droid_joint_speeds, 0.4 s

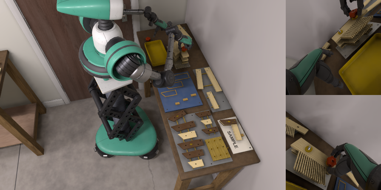R joints 41 7 -51 90 1 -92 61, 525 11 972, 3 1 -100, 98 -21 3, 41, tips 14 19 125, 24 75 126, 6 75 125, -10 40 66, -22 39 60. L joints 25 58 -36 106 57 -54 7, 483 247 933, -1 0 -100, -89 45 1, 96, tips 15 13 123, 24 -106 124, 6 -107 125, -10 -40 66, -22 -39 59. Torso joints 363. Base. Camera -215 -915 2033, 23 54 -81, 89 -45 -4

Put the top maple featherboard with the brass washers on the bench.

[-0.01, 0.03, 0.01, 0.04, 0.01, 0.00, 0.00, 0.58, 0.002, -0.002, 0.002, 0.000, 0.000, 0.000, 0.000, 0.000, 0.000, 0.000, 0.000, 0.000, 0.000, 0.000, 0.000, 0.01, -0.01, -0.01, 0.02, -0.03, -0.02, 0.03, 0.00, 0.000, 0.000, 0.000, 0.000, 0.000, 0.000, 0.000, 0.000, 0.000, 0.000, 0.000, 0.000, 0.000, 0.000, 0.000, 0.000, 0.000, 0.000, 0.000]
